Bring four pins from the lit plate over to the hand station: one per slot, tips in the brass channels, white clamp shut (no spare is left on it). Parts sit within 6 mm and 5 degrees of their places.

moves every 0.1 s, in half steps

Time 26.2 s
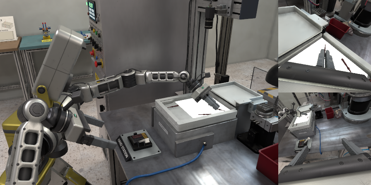C525 R474602399576556533540500408110e426627335 L589641504567556451441500420005e483619549

L500490500
L500476500
L500464500
L500460500
L500474500
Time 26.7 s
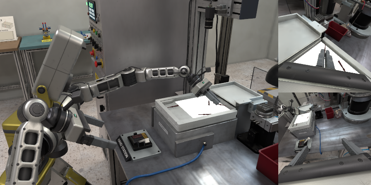C525 R474602399576556533540500408110e426627335 L589634504567556451441500420005e483616548

L500490498
hold
hold
L477486496502494500500
L450476490502488502500
L422476484502486502500
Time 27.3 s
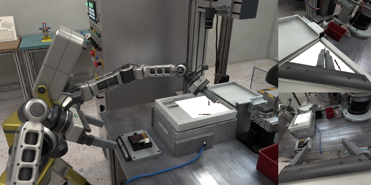C525 R474602399576556533540500408110e426627335 L584630503569556454444500417005e480612553

L410486480500484502500e445454562
L399490478501478504500
L391492475501474506500
L386494474501472506500
L386496474501470506500
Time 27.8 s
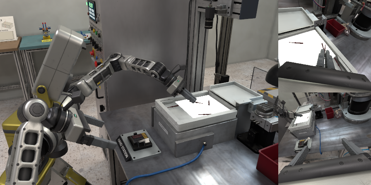C525 R474602399576556533540500408110e426627335 L556627497575558470463500407005e466600566

L386498474503466506500
L384500474503466506500e484456486
L384502474501466506500e490450475
L384506474501464506500e498448464
L384512474501464506500e506448448
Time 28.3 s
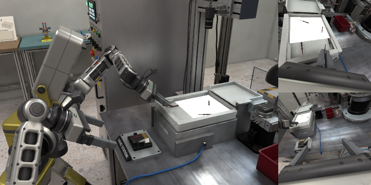C525 R474602399576556533540500408110e426627335 L525628490579561494493499400005e462589562

L384520474501466506500e508446436
L393538477501468506500e516450422
L405562479501468508500e528462408
L426586484501470506500e540484400
L452606490501472506500e552508398
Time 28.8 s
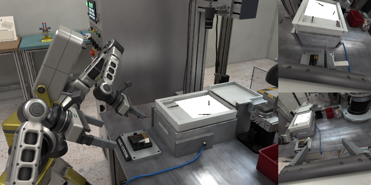C525 R474602399576556533540500408110e426627335 L499641484574565517522500403005e467578541

L473606494499478504500e553526412
L485590496498486502500e544534432
L491566497500492502500e531530456
L498544498e520524474
L500528500e512514488
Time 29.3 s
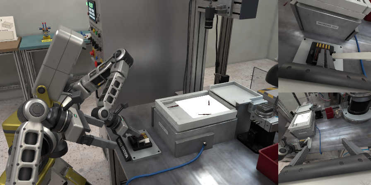C525 R474602399576556533540500408110e426627335 L495662483570566526534501406005e478586525

L500516500
hold
L500502500
L500500500
hold
L500500500498500500522
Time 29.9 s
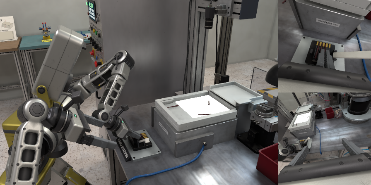C525 R474602399576556533540500408110e426627335 L495665483570566526534501406005e479587524

hold
hold
hold
L500500500
L500488500
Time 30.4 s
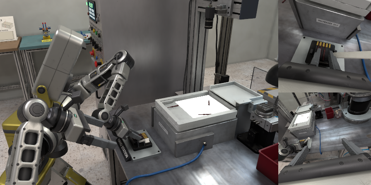C525 R474602399576556533540500408110e426627335 L495664483570567526534500406027e479587524

L502466500
L509434503502496498500
L515402508502492498500
L529386514502490498500e451456550
L542386520501488496500
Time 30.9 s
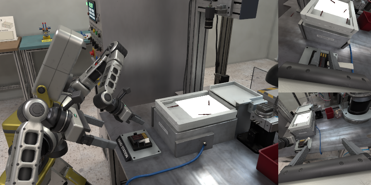C525 R474602399576556533540500408110e426627335 L500641486570565530540500408027e470578534

L563406526501486496500
L587432536501484496500
L605456546501484496500
L611472549503484495500
L615484548503482493500e514516500
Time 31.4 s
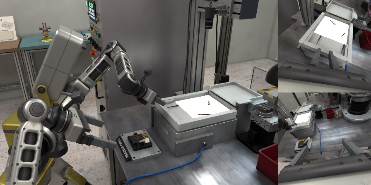C525 R474602399576556533540500408110e426627335 L525627497566563542553500415027e468579542

L615492548503482493500e518516489
L615496548503484493500
L615500548503486495500
L615506546503486495500
L615508546503486495500
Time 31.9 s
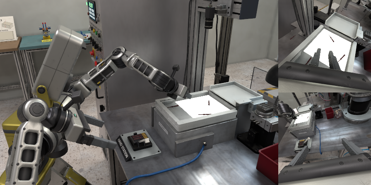C525 R474602399576556533540500408110e426627335 L553626509561560552564500424027e475586537

L615512546503486493500
L611518545503488495500
L598524539503492495500
L580530530503494495500
L556532519
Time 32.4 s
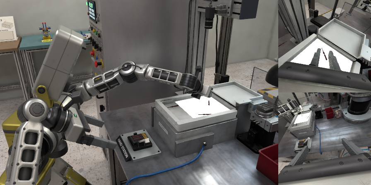C525 R474602399576556533540500408110e426627335 L581631521556557560573500431027e485600523

L530528507502500498500
L512518500
hold
L502504498
hold
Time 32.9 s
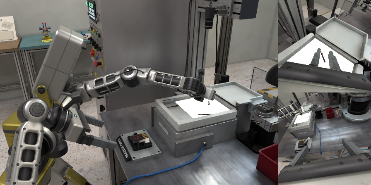C525 R474602399576556533540500408110e426627335 L584635522557556560573500431027e487604520

hold
hold
L500518498
L499534496
L502534498
L502522500
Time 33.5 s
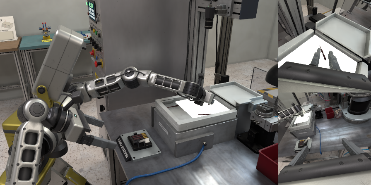C525 R474602399576556533540500408110e426627335 L584640521557556560573500431027e488606520

L500510500
hold
hold
L500500500500498500474
hold
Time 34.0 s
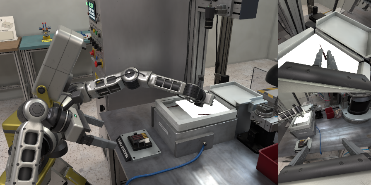C525 R474602399576556533540500408110e426627335 L584641521557556561573500432005e488607520

hold
hold
L500498500
L500488500
L500476500
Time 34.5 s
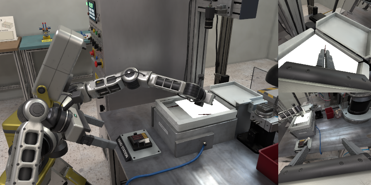C525 R474602399576556533540500408110e426627335 L584640521557556561573500432005e488607520

L500464500
L500462500
L500474500
hold
L500500500
hold
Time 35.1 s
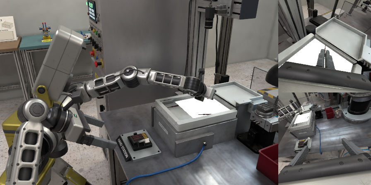C525 R474602399576556533540500408110e426627335 L584633521557556561573500432005e487604519

L496498499
L474486488498504500500
L446474476498506502500e475444547
L419474465498508502500
L404482457497510505500
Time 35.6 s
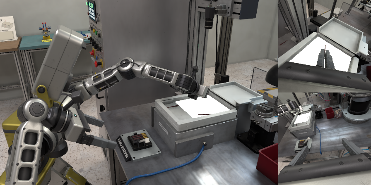C525 R474602399576556533540500408110e426626335 L573629516559556558570500429005e483595527

L391488451497512505500
L382490448497514505500
L378494445497516505500
L378494445495516507500e462464526
L376498445495516507500e464466518
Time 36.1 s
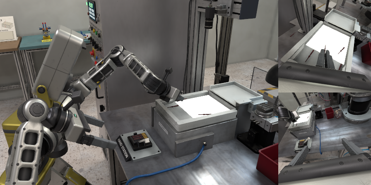C525 R474602399576556533540500408110e426627335 L542627502565560547559499419005e472583539

L376502445497518507500e471472511
L378508445497518507500e478476502
L378516445497518507500e482476491
L382532446497518507500
L390554449497516507500
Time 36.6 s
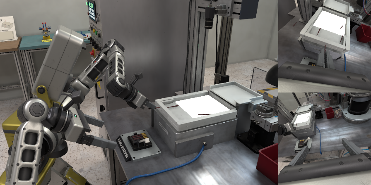C525 R474602399576556533540500408110e426627335 L509630487569564533544499410005e467577539

L417586461499514506500
L447614474499514506500
L471614486499512506500e539534455
L483598493499508504500e534532460
L491572495
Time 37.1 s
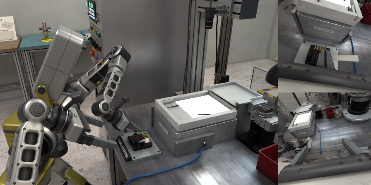C525 R474602399576556533540500408110e426627335 L496654481570567526535500406005e475582527

L498548498
L500528500
L498516500
hold
L500502500
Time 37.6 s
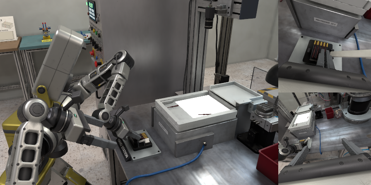C525 R474602399576556533540500408110e426627335 L495664481569568525534500406005e478586523

hold
hold
L500500500500500500510
L500500500500500500507
L500498500
L498488498
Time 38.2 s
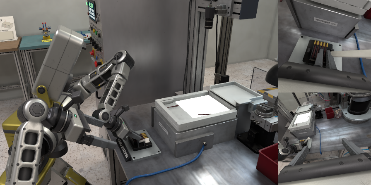C525 R474602399576556533540500408110e426627335 L495664481569568525534500406012e478586523

L493472495
L478464479502492498500
L461464460503480495500
L464476441505472491500e476474388
L482490428505468491500e465480374
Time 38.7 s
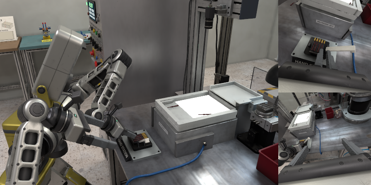C525 R474602399576556533540500408110e426627335 L489656475568566532543500410012e475581510

L510504427505468491500e478506390
L536516435505472493500
L543522454503480495500
L534522474501490496500
L521514491
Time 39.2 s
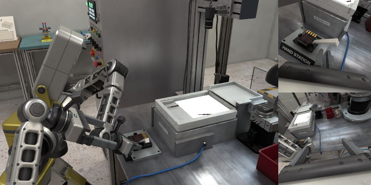C525 R474602399576556533540500408110e426627335 L496660458562559552564500423012e473587489

L510506498500500500500
hold
hold
L520502513500500500489
L538498524
